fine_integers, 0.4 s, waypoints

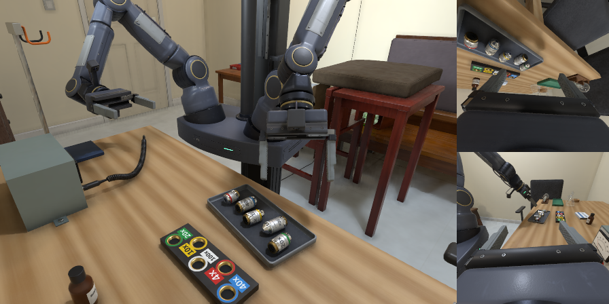R 445 -45 150, -4 100 -7, 100 4 7, 110. L 421 397 96, 56 32 -77, -40 91 9, 110. Camera 861 565 370, -72 -53 -45, -59 81 -1
44480,-4461,14970,-11949,-13303,-11959,11000,42137,39712,9551,-4612,24242,2950,11000

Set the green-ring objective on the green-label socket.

44493,-4478,14967,-11938,-13310,-11964,11000,43458,35905,11484,-7371,24029,2430,11000
